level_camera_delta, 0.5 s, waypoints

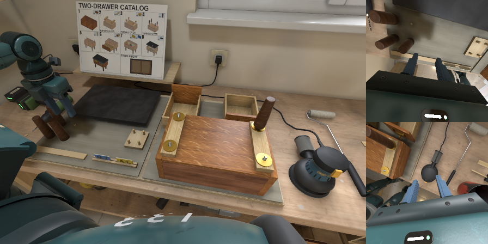R 424 230 273, -14 95 27, 90 1 44, 44. L -390 371 418, 0 100 -1, 98 0 -19, 44. Base. Head 26 45. Camera 541, 0 71 71, 100 0 0

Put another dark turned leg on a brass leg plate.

R500500500500500500500 L430517506500500501500 B500500500
